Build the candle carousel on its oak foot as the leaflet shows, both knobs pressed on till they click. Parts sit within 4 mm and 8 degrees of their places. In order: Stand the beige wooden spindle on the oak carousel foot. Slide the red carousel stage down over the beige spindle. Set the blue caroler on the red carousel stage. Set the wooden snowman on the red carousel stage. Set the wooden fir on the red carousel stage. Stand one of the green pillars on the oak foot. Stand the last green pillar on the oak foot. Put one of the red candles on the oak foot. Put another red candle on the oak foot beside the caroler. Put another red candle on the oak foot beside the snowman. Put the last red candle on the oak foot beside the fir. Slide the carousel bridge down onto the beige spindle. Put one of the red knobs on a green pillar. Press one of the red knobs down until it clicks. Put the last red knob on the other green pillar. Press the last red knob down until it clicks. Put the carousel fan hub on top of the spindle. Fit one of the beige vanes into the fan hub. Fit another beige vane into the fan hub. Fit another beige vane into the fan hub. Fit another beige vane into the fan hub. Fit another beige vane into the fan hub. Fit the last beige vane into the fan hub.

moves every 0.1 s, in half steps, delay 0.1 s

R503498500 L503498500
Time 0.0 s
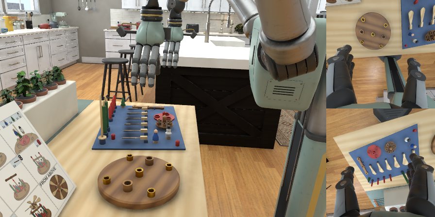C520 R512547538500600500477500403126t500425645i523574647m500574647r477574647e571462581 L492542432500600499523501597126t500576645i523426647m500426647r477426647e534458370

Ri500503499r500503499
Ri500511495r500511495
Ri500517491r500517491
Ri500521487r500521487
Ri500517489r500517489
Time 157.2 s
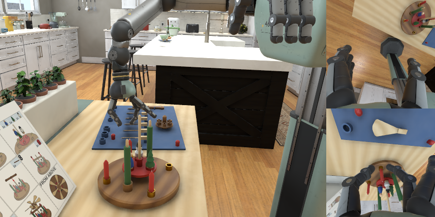C520 R467591471511597479598494521026t500477645i523602629m500521647r477602629e501485533 L538505358501600500473501596126t500576645i523426647m500426647r477426647e609426334

R472502619500550500500e532500583
R471500617500550500500
R472502619500550500500
R471502617500548500500
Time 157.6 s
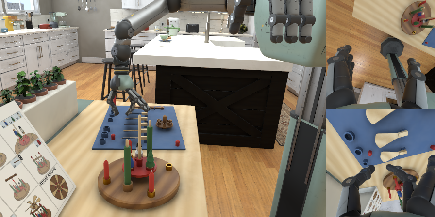C520 R460592496503597476598493483026t500477645i523602629m500521647r477602629e509485553 L538505358501600500473501596126t500576645i523426647m500426647r477426647e609426334

R470502618502548501500
R472502619502550501500
R473502615500548500500
R473500615500548500500e521502529
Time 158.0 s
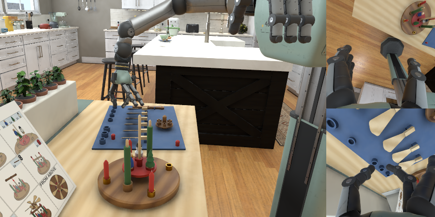C520 R453593522494597477585493448026t500477645i523602629m500521647r477602629e517487566 L538505358501600499473501596126t500576645i523426647m500426647r477426647e609426334

R471500617502550501500
R470500615502550501500
R471500614502548501500
R473502615502548501500
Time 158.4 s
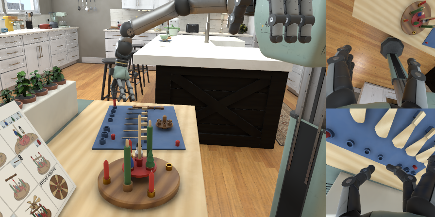C520 R446593548486597481560493421026t500477645i523602629m500521647r477602629e522488572 L538505358501600499473501596126t500576645i523426647m500426647r477426647e609426334

R473502615502548501500
R475500609500546500500
R475500599502542501500
R480500575502534501500
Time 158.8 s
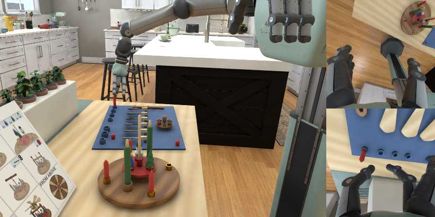C520 R440594573480597487529493405026t500477645i523602629m500521647r477602629e523492571 L538505358501600499473501596126t500576645i523426647m500426647r477426647e609426334

R488502551502524501500
R495502526502512501500
R501502508
hold
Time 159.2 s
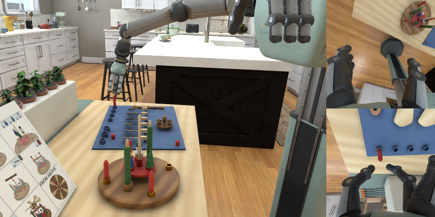C520 R437595583478597490515493401026t500477645i523602629m500521647r477602629e520495568 L538505358501600499473501596126t500576645i523426647m500426647r477426647e609426334

hold
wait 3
R504496495
hold
R504496495
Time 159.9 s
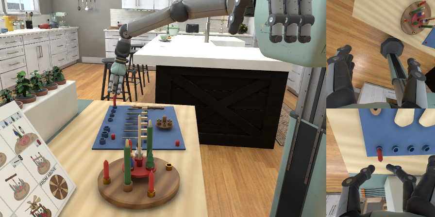C520 R437595583478597491515494401026t500477645i523602629m500521647r477602629e520495568 L538505358501600499473501596126t500576645i523426647m500426647r477426647e609426334

hold
hold
R506510499
R507522498501502498500
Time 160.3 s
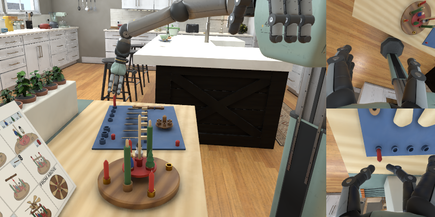C520 R437595582478597491515494401026t500477645i523602629m500521647r477602629e520495568 L538505358501600499473501596126t500576645i523426647m500426647r477426647e609426334

R508530496
R505532496
R506530499
R502522497
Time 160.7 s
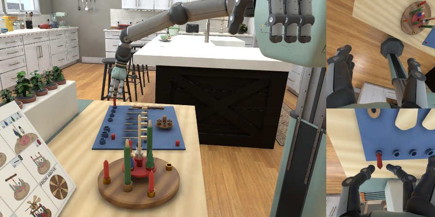C520 R438602582479597491514494401026t500477645i523602629m500521647r477602629e519499566 L538505358501600499473501596126t500576645i523426647m500426647r477426647e609426334

R503510500
hold
hold
Rt500502500m500498500
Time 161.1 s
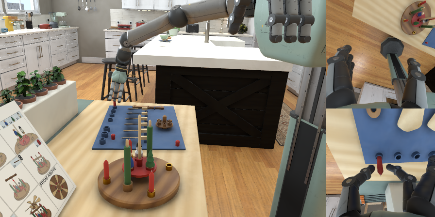C520 R438605582479597491514494401026t500477645i523602629m500521647r477602629e518501564 L538505358501600499473501596126t500576645i523426647m500426647r477426647e609426334

Rt500504499i500499501m500495499
Rt500502500i500501500m500498500
hold
hold
R501500498m500501500
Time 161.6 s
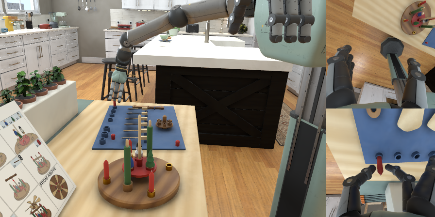C520 R438605582479597491514494401021t500479645i523603629m500518647r477602629e518501564 L538505358501600499473501596126t500576645i523426647m500426647r477426647e609426334

R500502500t500502500m500498500
Rt500505500m500495500e493500492
Rt500505500
Rt500505500m500495500
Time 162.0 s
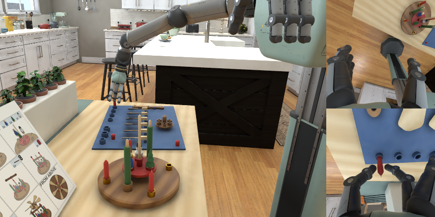C520 R437606582479597491514494401017t500482645i523603629m500516647r477602629e517501563 L538505358501600499473501596126t500576645i523426647m500426647r477426647e609426334

Rt500505500m500495500
Rt500505498i500499501m500492497
Rt500515493i500496504m500476488r500497502
Rt500524487i500494505m500464477r500494505
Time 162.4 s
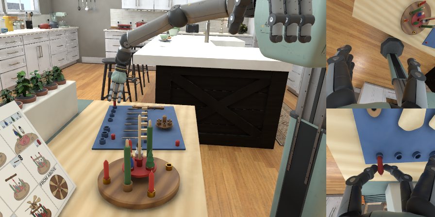C520 R437606582479597491514494401010t500485645i523603629m500513647r477602630e517501564 L538505358501600499473501596126t500576645i523426647m500426647r477426647e609426334

Rt500522488i500494505m500467479r500494505
Rt500522489i500494505m500467480r500494505
Ri500494505r500494505
Ri500494505r500493505
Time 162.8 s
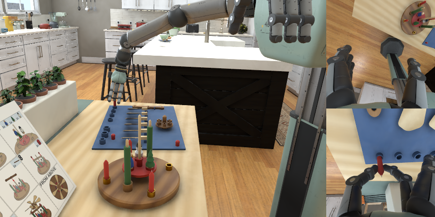C520 R437606582479597491514494401007t500487644i523597634m500511646r477596635e517501564 L538505358501600499473501596126t500576645i523426647m500426647r477426647e609426334

Ri500494504r500494504
R504494498i500496503
R504480498i500497502r500496502
R504462495i500497502r500496503
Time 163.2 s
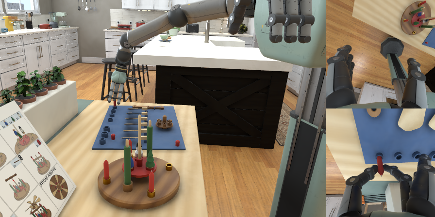C520 R438605582479597491514494401007t500487644i523590639m500511646r477589640e518501564 L538505358501600499473501596126t500576645i523426647m500426647r477426647e609426334

R509444482500498500500i500499501r500495503
R519436462500494500500
R535446431500490500500r500501499
R547464405500488500500r500500499
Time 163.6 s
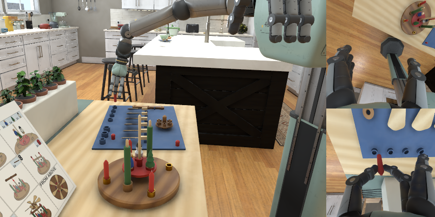C520 R440594576479597491517494402007t500487644i523588641m500511646r477583643e522493571 L538505358501600499473501596126t500576645i523426647m500426647r477426647e609426334

R550478392498486499500
R552488386498486499500r500497501
R552496386498486499500r500495502e507492508
R554498390498484499500e502492501
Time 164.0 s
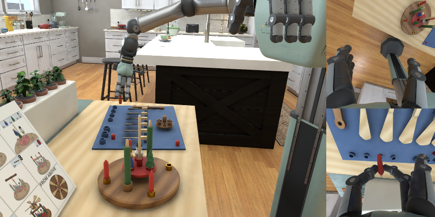C520 R450590556480597489525494403007t500487644i523587641m500511646r477583643e530489579 L538505358501600499473501596126t500576645i523426647m500426647r477426647e609426334

R553496387498484499500
R553496387498484499500
R554496390498486499500
R553496387498486499500
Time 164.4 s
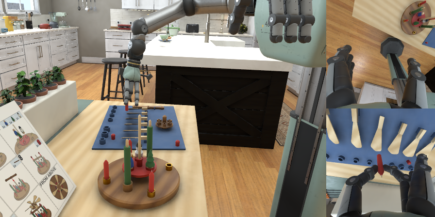C520 R462590529482597486538494408007t500487644i523587641m500511646r477579644e530488578 L538505358501600499473501596126t500576645i523426647m500426647r477426647e609426334

R552496389500484500500e468498473
R552496389500484500500e459498461
R551496390498486499500e457500457
R554498390498486499500e455506450
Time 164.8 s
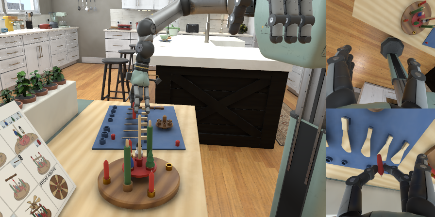C520 R473590504484597485548494412007t500487644i523587641m500511646r477579644e523488572 L538505358501600499473501596126t500576645i523426647m500426647r477426647e609427334

R554498390498484499500e453506444
R554496390498484499500e449504431
R552496389498486499500
R551496390500486500500
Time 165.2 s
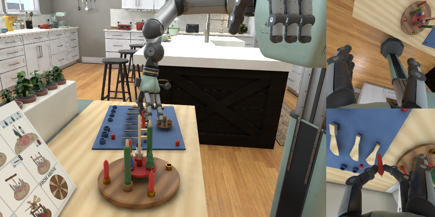C520 R484590480486597482557493418007t500487644i523587641m500511646r477579644e513489560 L538505358501600499473501596126t500576645i523426647m500426647r477426647e609426334

R553496392500484500500
R554496390498484499500e459504403
R554496390498486499500
R553498392500486500500
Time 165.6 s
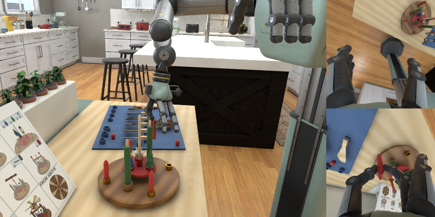C520 R494589459489598481565493425007t500487644i523587641m500511646r477579644e503491541 L538505358501600499473501596126t500576645i523426647m500426647r477426647e609426334

R551502398500486500500
R545506408497488500500
R534516433497490500500
R522526461e499514452
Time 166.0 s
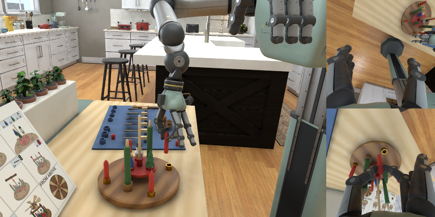C520 R505590436490597480573493431007t500487644i523587641m500511646r477579644e499494518 L538505358501600500473501596126t500576645i523426647m500426647r477426647e609426334

R509520484500498500500e501510473
R501510498e500506493
hold
hold
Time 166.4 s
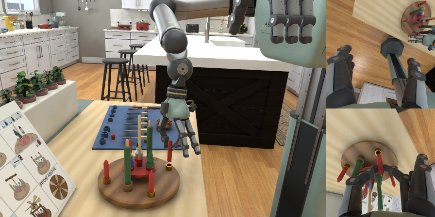C520 R507595431491598480574493433007t500487644i523587641m500511646r477579644e499497512 L538505358501600500473501596126t500576645i523426647m500426647r477426647e609426334

hold
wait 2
R502498504
R501500506
hold
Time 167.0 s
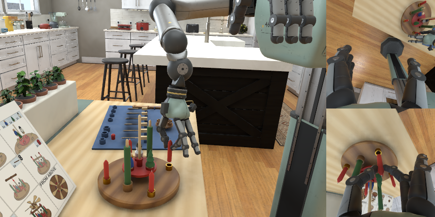C520 R507594431491597480574493433007t500487644i523587641m500511646r477579644e499496512 L538505358501600500473501596126t500576645i523426647m500426647r477426647e609426334

hold
hold
R504504505499500502500
R505510506
R504510505
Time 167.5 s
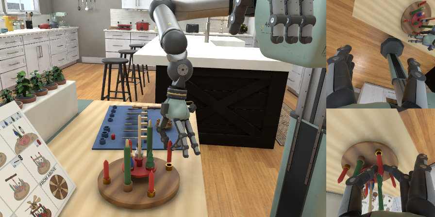C520 R507595432490597479574493433007t500487644i523587641m500511646r477579644e499497513 L538505358501600500473501596126t500576645i523426647m500426647r477426647e609426334

R500508503
hold
hold
hold
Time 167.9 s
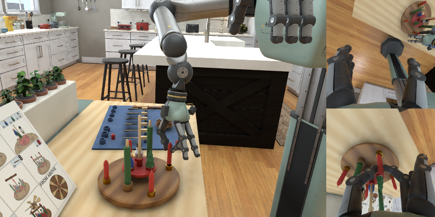C520 R507597432490597479574493433007t500487644i523587641m500511646r477579644e499498513 L538505358501600500473501596126t500576645i523426647m500426647r477426647e609426334

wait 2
R502502501499500502500
R503508500
R503510500
R502510501
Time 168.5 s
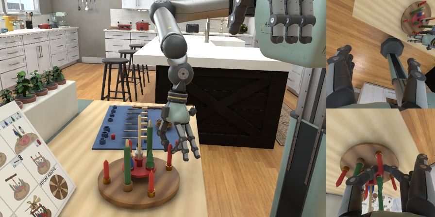C520 R507598432490597479574493434007t500487644i523587641m500511646r477579644e499499513 L538505358501600500473501596126t500576645i523426647m500426647r477426647e609426334

hold
hold
hold
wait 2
R502506501
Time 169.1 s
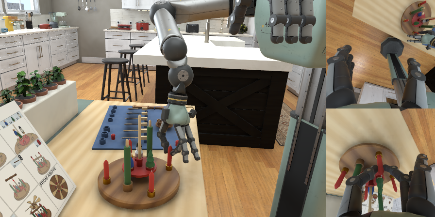C520 R507600432490597479574493434007t500487644i523587641m500511646r477579644e499500513 L538505358501600500473501596126t500576645i523426647m500426647r477426647e609426334

R500510503
R502510504
R503508502t500516493m500474486r500499501
Rt500506498m500490496r500499500
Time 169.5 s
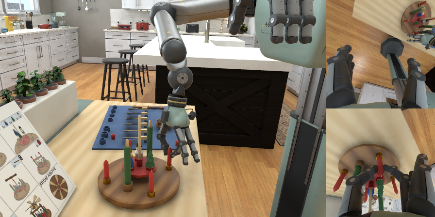C520 R507602432490597479574493434007t500487644i523587641m500511646r477579644e499501513 L538505358501600500473501596126t500576645i523426647m500426647r477426647e609426334

R502500501t500499500i500501500m500500501r500500499
Rm500501500r500501500
Rt500499500r500501500
Rm500500499
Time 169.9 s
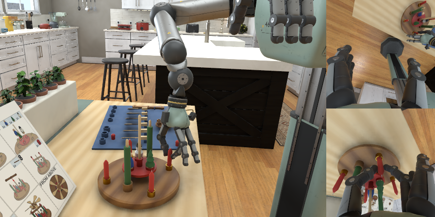C520 R507602432490597479574493434011t500485644i523587641m500514647r477579644e499502512 L539505358501600500473501596126t500576645i523426647m500426647r477426647e609426334

Rt500497499i500499501m500502499
Rt500496499i500500501m500503499
Ri500499501
Rt500498500i500505497m500503500r500508496
Rt500499501i500510493m500502501r500515491
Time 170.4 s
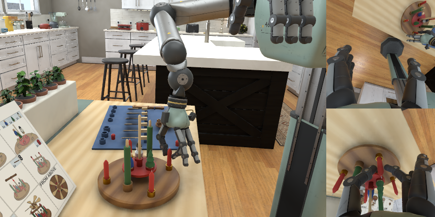C520 R507602432490597479574493434017t500482644i523587641m500516646r477579644e499502512 L538505358501600500473501596126t500576645i523426647m500426647r477426647e609426334

Rt500499501i500508494r500516490
Ri500511491r500515490
Rr500510492
Ri500508493r500506495
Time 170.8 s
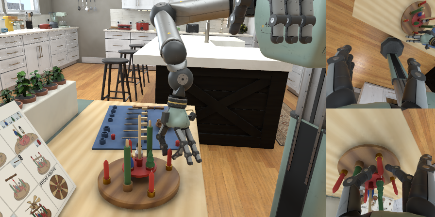C520 R507602432490597479574493434020t500480644i523594637m500518646r477596635e499502512 L538505358501600500473501596126t500576645i523426647m500426647r477426647e609426334

R500496503t500497500i500507494m500502500r500503497
R500480503i500507494m500503500
R500460503i500504496
R502440504i500502498r500501499
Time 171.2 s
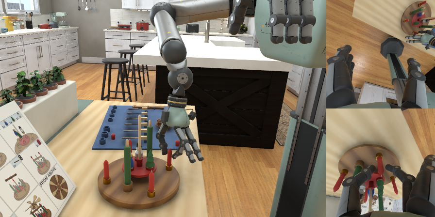C520 R507602432490597479574493434022t500479644i523599632m500519647r477601630e499501513 L538505358501600500473501596126t500576645i523426647m500426647r477426647e609426334

R502428507
R499428514e496448512
R497434523501500498500e498450519
R496454525e501470521
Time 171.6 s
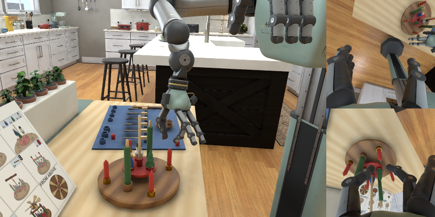C520 R507586433490597479574493433026t500477644i523602629m500521647r477602629e498492515 L538505358501600500473501596126t500576645i523426647m500426647r477426647e609426334

R497474520e501490521
R500488510e500494510
R501496506e500500503
Re500500500
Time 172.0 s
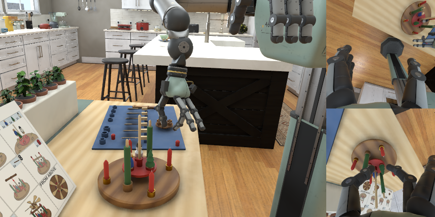C520 R507580437490597479574493433026t500477644i523602629m500521647r477602629e498487520 L538505358501600500473501596126t500576645i523426647m500426647r477426647e609426334

hold
hold
hold
hold
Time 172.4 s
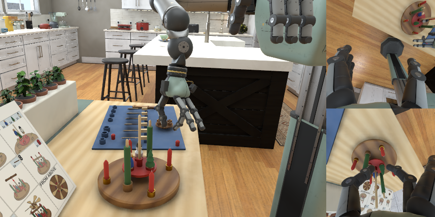C520 R507580437490597479574493433026t500477644i523602629m500521647r477602629e498487520 L538505358501600500473501596126t500576645i523426647m500426647r477426647e609426333

Rt500497502m500503501
Rt500484505m500515504
Rt500469505m500534504
Rt500456501m500544500
Rt500460496m500539496
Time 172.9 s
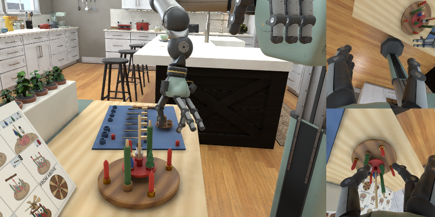C520 R507580437490597479574493433066t500459650i523602629m500543651r477602629e498487520 L538505358501600500473501596126t500576645i523426647m500426647r477426647e609426333

Rt500472495
Rt500484495
Rm500503499
Rt500497499
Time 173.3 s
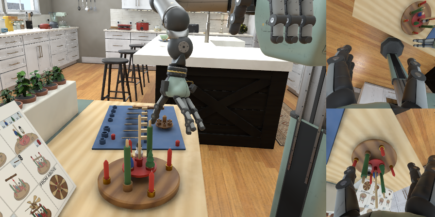C520 R507580437490597479574493433126t500426646i523602629m500574647r477602629e498487520 L538505358501600500473501596126t500576645i523426647m500426647r477426647e609426333

R500494510500498500500t500502500m500497500
R499484524500492500500t500507500m500493500
R495486549502480501500t500510500m500491500
R491498581503466500500t500510499m500490499
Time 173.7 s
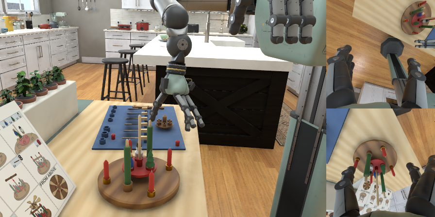C520 R506578440491597479577493437121t500429646i523602629m500568647r477602629e499486522 L538505358501600500473501596126t500576645i523426647m500426647r477426647e609426333

R487508606504456498500t500509499m500490499
R485514615505452496500t500508499m500490499
R484518616504450498500t500506500m500490500e537494594
R485520615506448499500t500506500m500489500e537490586
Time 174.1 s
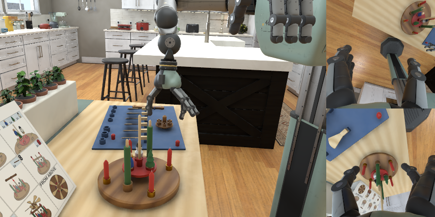C520 R503580463500598481594493466098t500440645i523602629m500556646r477602629e504485543 L538505358501600500473501596126t500576645i523426647m500426647r477426647e609426333

R485518612506448499500t500507500m500488499e539494575
R487518613506450499500t500508500m500488494e542498567
R485518615506450502500t500508500m500488490e543498558
R485518615506448502500t500508500m500489486e540494550
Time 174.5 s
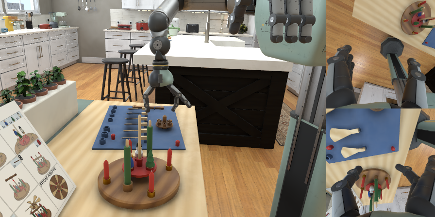C520 R500584488507599485600493503076t500447645i523602629m500541643r477602629e513484561 L538505358501600500473501596126t500576645i523426647m500426647r477426647e609426333

R487518616507448500500t500509497m500490490
R485518615506448502500t500509494m500490494
R487518613506448502500t500509490m500490498
R488518614506448502500t500509488m500494499
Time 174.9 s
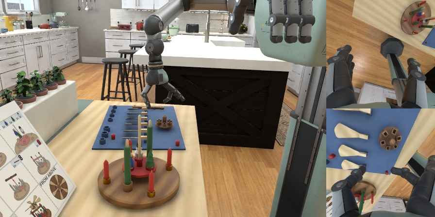C520 R497588510510599491593494536056t500456643i523602629m500529632r477602629e523483572 L538505358501600499473501596126t500576645i523426647m500426647r477426647e609426333

R488516614505448504500t500510489m500496500
R488518614505448504500t500510493m500498500e535498530
R488518611505450504500t500508496e533504526
R487518613504450505500t500507499e539512528
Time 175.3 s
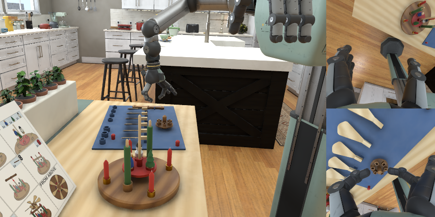C520 R494593538510599499569494572035t500469629i523602629m500523631r477602629e532484580 L538504358501600499473501596126t500576645i523426647m500426647r477426647e609426333

R488516614504448505500t500506500
R488516614505448506500
R489522613504448505500
R489528610504448505500
